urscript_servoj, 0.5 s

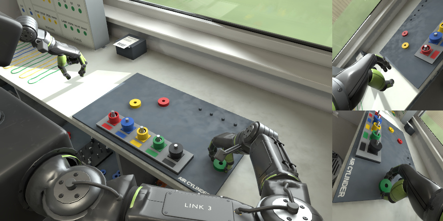R joints 94 66 -110 97 118 -45 -50, 465 -274 25, -1 0 -100, 42 91 -1, 39, tips 15 19 124, 24 72 125, 6 73 125, -10 40 63, -21 39 57. L joints 78 86 -67 125 84 -65 21, 408 319 159, -1 0 -100, -94 34 1, 31, tips 15 -24 124, 24 -70 125, 6 -70 125, -10 -40 66, -21 -39 60. Torso joints 397. Base. Camera -62 -485 709, 59 48 -65, 61 -79 -2
servoj([1.6320, 1.1542, -1.9259, 1.6967, 2.0631, -0.7905, -0.8706]) # right
rq_move(152) # right
set_thumb([0.015, 0.019, 0.124]) # right
set_index([0.024, 0.072, 0.125]) # right
set_middle([0.006, 0.073, 0.125]) # right
set_ring([-0.010, 0.040, 0.063]) # right
set_little([-0.021, 0.039, 0.057]) # right
servoj([1.3662, 1.5069, -1.1735, 2.1781, 1.4642, -1.1363, 0.3593]) # left
rq_move(174) # left
set_thumb([0.015, -0.024, 0.124]) # left
set_index([0.024, -0.070, 0.125]) # left
set_middle([0.006, -0.070, 0.125]) # left
set_ring([-0.010, -0.040, 0.066]) # left
set_little([-0.021, -0.039, 0.060]) # left
set_torso([0.397])
set_base([0.000, 0.000, 0.0000])

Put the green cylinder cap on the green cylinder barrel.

servoj([1.6876, 1.1525, -1.8809, 1.7236, 2.0728, -0.8893, -0.8548]) # right
rq_move(191) # right
set_thumb([0.016, 0.031, 0.122]) # right
set_index([0.023, 0.066, 0.124]) # right
set_middle([0.006, 0.066, 0.123]) # right
set_ring([-0.010, 0.040, 0.059]) # right
set_little([-0.021, 0.040, 0.053]) # right
servoj([1.3662, 1.5078, -1.1734, 2.1787, 1.4647, -1.1358, 0.3590]) # left
set_little([-0.021, -0.039, 0.059]) # left
set_base([0.000, 0.000, -0.0002])
